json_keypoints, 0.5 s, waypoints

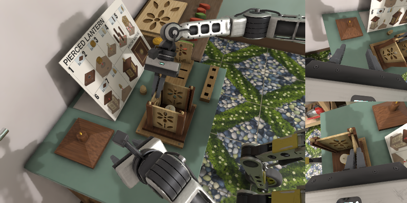R 602 3 140, 4 67 -74, 100 -5 0, 5. L 602 258 209, 62 -37 -70, -51 -86 0, 58. Base. Camera 451 463 746, 20 -56 -80, -95 -31 -2
{"right": {"points": [597.8, -77.2, 229.0, 589.8, 4.0, 140.1, 615.0, 2.7, 140.2]}, "left": {"points": [527.8, 302.4, 292.9, 581.9, 225.0, 209.2, 621.6, 291.8, 209.2]}, "base": [0.0, 0.0, 0.000]}

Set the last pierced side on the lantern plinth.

{"right": {"points": [598.5, -76.9, 230.8, 579.4, 4.4, 141.6, 625.5, 2.0, 141.5]}, "left": {"points": [527.7, 302.3, 292.9, 581.8, 224.9, 209.2, 621.5, 291.8, 209.1]}}
